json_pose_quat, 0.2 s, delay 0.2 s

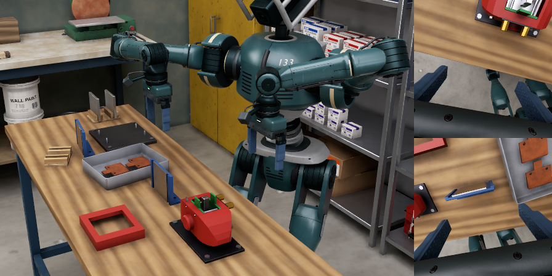R 351 -252 238, 0 1 -100, -52 -86 -1, 110. L 419 142 236, 0 0 -100, -48 -88 0, 110. Base. Camera 1665 719 865, -79 -48 -39, -52 86 0
{"right": {"position": [0.351, -0.252, 0.238], "rotation": [0.005, -0.963, 0.268, 0.002], "gripper": 0.110}, "left": {"position": [0.419, 0.142, 0.236], "rotation": [0.001, 0.969, -0.248, -0.002], "gripper": 0.110}, "base": [0.000, 0.000, 0.000]}

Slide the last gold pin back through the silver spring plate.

{"done": true}
